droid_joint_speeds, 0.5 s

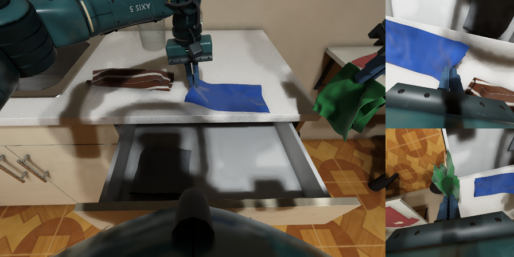R joints 110 74 -82 117 -86 98 -138, 420 -335 1073, 33 0 -94, -1 100 0, 3. L joints 101 6 -100 57 -72 83 -130, 564 -3 962, 1 -12 -99, 1 99 -12, 5. Torso joints 341. Base. Head 0 48. Camera 108 0 1267, 67 0 -74, 0 -100 0

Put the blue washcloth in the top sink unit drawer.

[0.00, 0.00, 0.00, 0.00, 0.00, 0.00, 0.00, 0.97, 0.16, -0.10, 0.05, -0.14, 0.03, 0.19, -0.01, 0.96, 0.000, 0.000, 0.000, 0.000, 0.00, 0.00]
